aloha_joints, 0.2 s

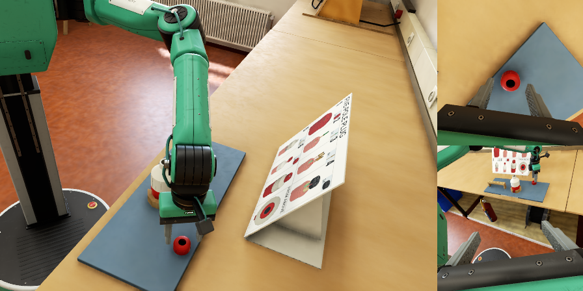R joints 18 71 17 140 -60 70 -12, 371 -233 366, 27 80 -54, 94 -34 -4, 110. L joints 95 25 -121 54 -68 69 5, 770 274 58, 0 -1 -100, -32 -95 1, 57. Torso joints 770. Camera 1153 49 652, -65 47 -60, 50 86 13
[1.657, 0.432, -2.119, 0.944, -1.181, 1.209, 0.090, 0.52, 0.306, 1.239, 0.290, 2.442, -1.045, 1.224, -0.203, 1.00, 0.770]

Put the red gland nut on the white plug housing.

[1.623, 0.421, -2.133, 0.927, -1.179, 1.172, 0.085, 0.52, 0.301, 1.237, 0.293, 2.444, -1.048, 1.224, -0.203, 1.00, 0.771]
